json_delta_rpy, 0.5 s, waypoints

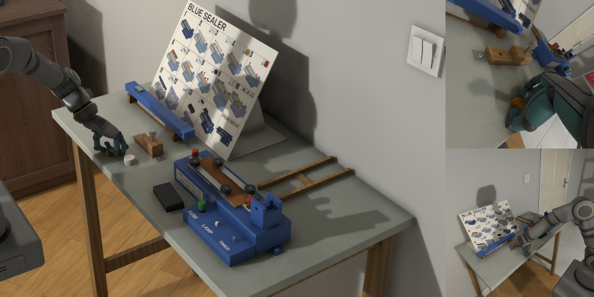R 438 99 3, 0 0 -100, 54 -84 0, 18, tips 14 18 90, 14 61 92, 5 37 63. Base. Camera -154 -1374 1018, 45 71 -54, 84 -54 0

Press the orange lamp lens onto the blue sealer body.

{"arm": {"position": {"x": 0.0, "y": 0.1, "z": -0.3}, "rotation": {"roll": 0.0, "pitch": 0.0, "yaw": 0.1}, "grip": 0.12, "thumb": {"thumb_x": 1.0, "thumb_y": 5.0, "thumb_z": 0.0}, "index": {"index_x": 0.4, "index_y": -7.2, "index_z": 0.0}, "middle": {"middle_x": 0.0, "middle_y": -0.2, "middle_z": -0.3}}}
